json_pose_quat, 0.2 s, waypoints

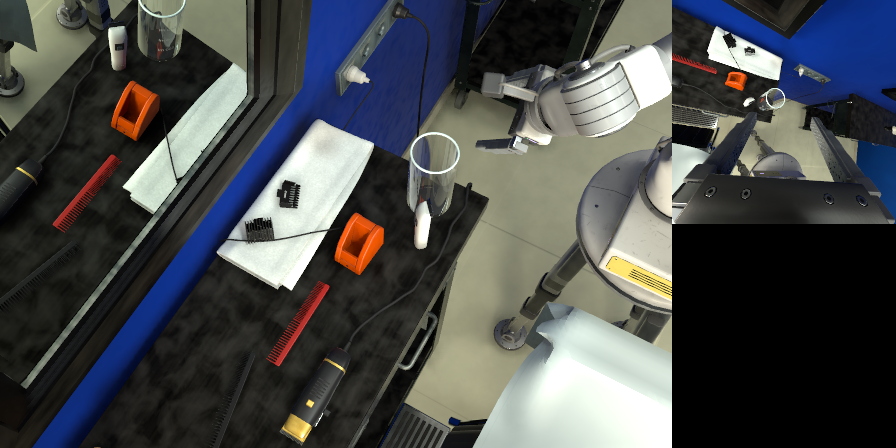R 312 251 473, 50 -31 -81, 10 -91 41, 80. Camera 155 868 1321, 27 -38 -88, -86 -51 -5
{"arm": {"position": [0.312, 0.251, 0.473], "rotation": [0.190, 0.946, 0.102, 0.243], "gripper": 0.080}}

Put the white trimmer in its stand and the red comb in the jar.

{"arm": {"gripper": 0.050}}
